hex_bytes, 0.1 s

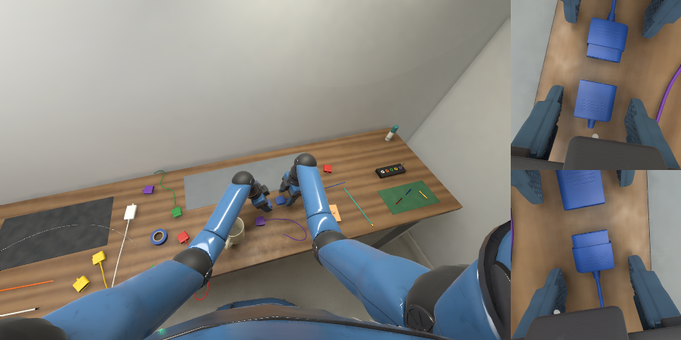R 131 838 467, -22 97 -7, -31 0 95, 62. L 43 836 440, 38 92 13, 31 0 -95, 62. Base. Camera 867, 0 81 59, 100 0 0

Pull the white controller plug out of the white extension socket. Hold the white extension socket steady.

8067F07228078007CA57C80A81D7068078007E6572800800800
